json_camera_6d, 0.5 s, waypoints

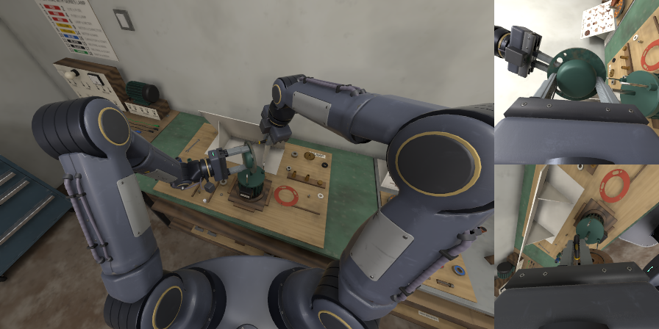R 72 -85 627, -13 38 92, 32 89 -32, 11. L -5 -22 634, 94 -26 22, 1 68 74, 75. Base. Head 0 52. Camera 791, 0 -62 -78
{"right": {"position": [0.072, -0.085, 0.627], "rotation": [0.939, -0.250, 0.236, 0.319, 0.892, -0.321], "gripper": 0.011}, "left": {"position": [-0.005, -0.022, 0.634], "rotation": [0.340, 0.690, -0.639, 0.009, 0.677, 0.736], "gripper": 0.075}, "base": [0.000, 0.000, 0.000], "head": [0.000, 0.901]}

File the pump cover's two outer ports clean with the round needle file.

{"right": {"position": [0.066, -0.077, 0.617], "rotation": [0.936, -0.258, 0.241, 0.328, 0.887, -0.324], "gripper": 0.000}, "left": {"position": [-0.004, -0.024, 0.634], "rotation": [0.345, 0.793, -0.502, -0.038, 0.546, 0.837], "gripper": 0.065}, "base": [0.000, 0.000, 0.000], "head": [0.000, 0.900]}
